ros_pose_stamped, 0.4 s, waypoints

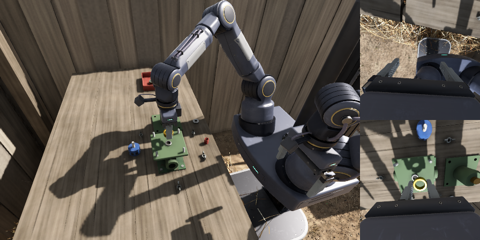R 492 -84 111, 0 0 -100, -9 -100 0, 35. L 220 220 173, 0 0 -100, 0 -100 0, 110. Base. Camera 607 440 641, -22 -72 -66, -96 29 0
right_pose: {position: {x: 0.4921, y: -0.0843, z: 0.1106}, orientation: {x: 0.999, y: -0.047, z: 0.001, w: 0.002}}
right_gripper: {position: 0.0348}
left_pose: {position: {x: 0.2201, y: 0.2204, z: 0.1728}, orientation: {x: -1.000, y: 0.000, z: 0.001, w: 0.001}}
left_gripper: {position: 0.1100}
base: {forward: 0.0000, left: 0.0000, turn_left: 0.000}

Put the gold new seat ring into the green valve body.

right_pose: {position: {x: 0.4968, y: -0.0686, z: 0.0901}, orientation: {x: 0.999, y: -0.047, z: 0.002, w: 0.001}}
right_gripper: {position: 0.0199}
left_pose: {position: {x: 0.2199, y: 0.2205, z: 0.1728}, orientation: {x: -1.000, y: 0.000, z: 0.001, w: 0.001}}
